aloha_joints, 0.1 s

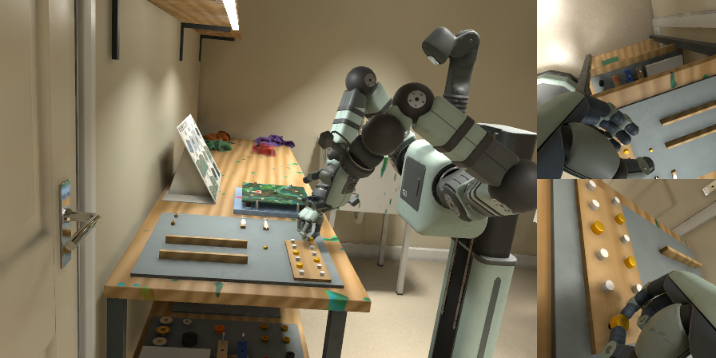R joints 144 -5 26 132 -2 22 -23, 394 -8 27, 1 0 -100, 73 68 0, 5, tips 15 26 90, 15 49 92, 6 37 57, -8 34 51. L joints 145 72 68 93 84 -38 66, 473 335 267, 56 -79 -24, 14 -19 97, 25, tips 12 -21 105, 18 -58 106, 4 -58 106, -10 -58 102. Torso joints 622. Base. Camera 622 1201 500, -8 -97 -24, -99 5 9
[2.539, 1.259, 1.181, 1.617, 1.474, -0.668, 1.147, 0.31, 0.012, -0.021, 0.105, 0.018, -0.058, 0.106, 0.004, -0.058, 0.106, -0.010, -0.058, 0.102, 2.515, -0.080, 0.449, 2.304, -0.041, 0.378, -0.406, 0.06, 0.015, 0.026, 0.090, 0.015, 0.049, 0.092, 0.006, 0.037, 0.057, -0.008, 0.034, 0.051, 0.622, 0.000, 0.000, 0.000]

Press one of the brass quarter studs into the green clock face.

[2.539, 1.260, 1.181, 1.618, 1.474, -0.667, 1.148, 0.31, 0.012, -0.020, 0.105, 0.018, -0.058, 0.106, 0.004, -0.058, 0.106, -0.010, -0.058, 0.102, 2.618, -0.042, 0.464, 2.323, -0.036, 0.289, -0.388, 0.00, 0.015, 0.031, 0.088, 0.017, 0.043, 0.088, 0.006, 0.037, 0.055, -0.008, 0.034, 0.050, 0.622, 0.000, 0.000, 0.000]
